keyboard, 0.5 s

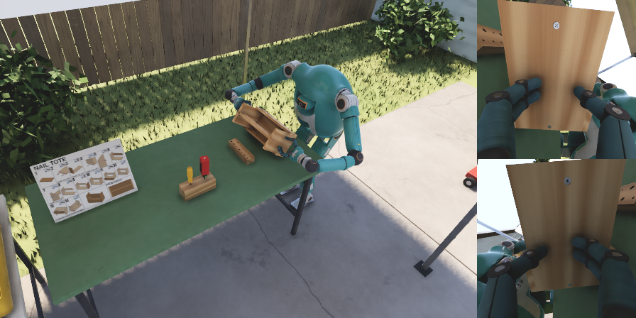R 130 1217 1758, 55 2 -84, -49 82 -30, 38, tips 0 -22 142, 12 32 146, -12 34 146. L 330 1216 1451, -57 3 82, 46 -82 34, 51, tips 0 36 146, 12 -31 146, -12 -33 146. Base. Camera 1359, 3 68 73, 100 -5 0

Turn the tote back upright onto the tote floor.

R> d3 r1 w2 k11 j16 z9 thumb 0 -2 1 index 0 1 0 L> d2 r2 w1 k10 j16 x14 thumb 0 -17 -3 index 0 5 -2 middle 0 1 -1
